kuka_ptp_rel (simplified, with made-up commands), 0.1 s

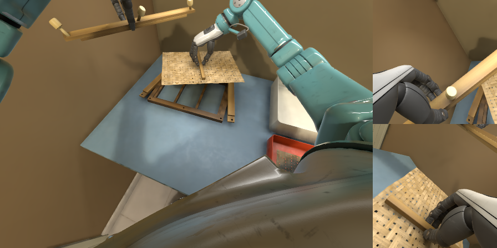R joints 69 44 -37 67 90 -84 -52, 590 -314 166, 3 6 -100, 44 89 7, 9, tips 15 33 125, 24 56 125, 7 58 126. L joints 106 -12 -63 55 44 -97 65, 598 -80 349, 6 -5 -100, -99 -13 -6, 24, tips 15 -27 124, 24 -65 125, 7 -65 125. Torso joints 292. Base. Head -26 57. Camera 137 -30 513, 49 -23 -84, -44 -90 0

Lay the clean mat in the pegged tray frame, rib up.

R: PTP_REL {A1 -3.05, A2 1.15, A3 -0.15, A4 5.26, A5 -2.01, A6 3.43, A7 5.56}
R: GRIP(0.0)
L: PTP_REL {A1 -0.02, A2 0.05, A3 0.01, A4 0.06, A5 0.01, A6 -0.01, A7 0.00}
L: GRIP(9.1)
